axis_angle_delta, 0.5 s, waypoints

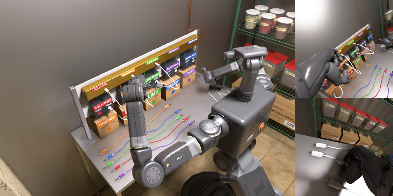R 431 -437 -4, 23 -9 -97, -36 -93 0, 3, tips 18 33 105, 18 58 108, 6 44 70, -9 40 62, -21 39 56. L 333 312 457, 21 -43 -88, -78 46 -41, 18, tips 17 -24 106, 17 -70 107, 6 -43 74, -10 -41 66, -21 -39 59. Base. Camera -333 810 1103, 61 -46 -64, -64 -76 -6

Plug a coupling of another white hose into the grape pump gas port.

right position: 0.0 0.0 3.8; rotation: -0.45 0.89 0.12 0.1; gripper: 0.0; thumb: 0.1 0.7 -0.2; index: 0.2 -1.0 -0.5; middle: 0.0 0.0 -0.6; ring: 0.0 0.0 -0.4; little: 0.0 0.1 -0.4
left position: 0.1 -0.1 0.0; gripper: 1.9; thumb: -0.1 0.0 0.0; index: 0.0 -0.1 0.1; middle: 0.0 0.0 0.0; ring: 0.0 0.0 0.0; little: 0.0 0.0 -0.1
base: 0.0 0.0 0.0
